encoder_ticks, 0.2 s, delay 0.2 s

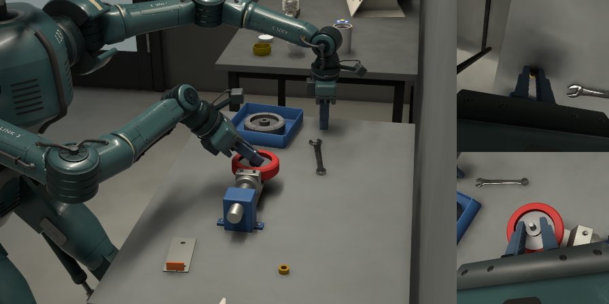R joints 76 2 -86 90 -139 62 53, 497 180 74, 53 48 -69, 67 -74 0, 25. L joints 95 56 -112 55 -77 77 19, 528 512 13, -1 0 -100, 38 -93 -1, 13. Torso joints 257. Base. Camera 1096 -1073 804, -41 79 -46, 89 45 -3
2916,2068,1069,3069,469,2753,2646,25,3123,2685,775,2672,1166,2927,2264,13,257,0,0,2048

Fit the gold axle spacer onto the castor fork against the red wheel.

2916,2066,1069,3067,469,2753,2647,38,3192,2723,787,2744,1159,2954,2252,0,257,0,0,2048
